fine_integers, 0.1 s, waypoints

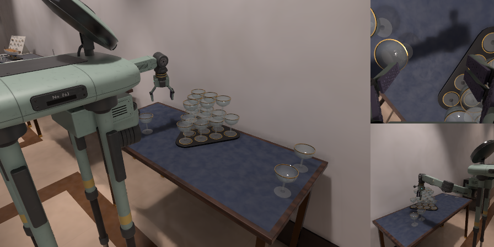R 699 322 211, 10 15 -98, 86 -51 0, 106. Base. Camera -186 -748 714, 64 63 -44, 69 -72 -3
69855,32238,21078,-26442,-15100,-2438,10553,0,0,0

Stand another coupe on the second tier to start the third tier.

67637,33856,19542,-26496,-14989,-2275,10555,-8,14,-1
